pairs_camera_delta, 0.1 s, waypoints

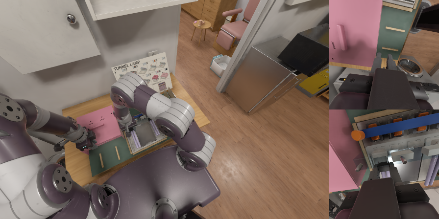R -216 135 812, 1 54 84, 89 -38 24, 31. L -375 187 654, 0 54 84, 44 75 -49, 18. Base. Camera 830, 0 -54 -84

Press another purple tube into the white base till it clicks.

R: position x=-4 y=+0 z=+6 rotation rx=-0.2 ry=-0.3 rz=+0.2 grip=-31 | L: position x=+1 y=+0 z=+0 rotation rx=+0.1 ry=-0.6 rz=-0.6 | base forward=+0 left=+0 turn_left=+0.0
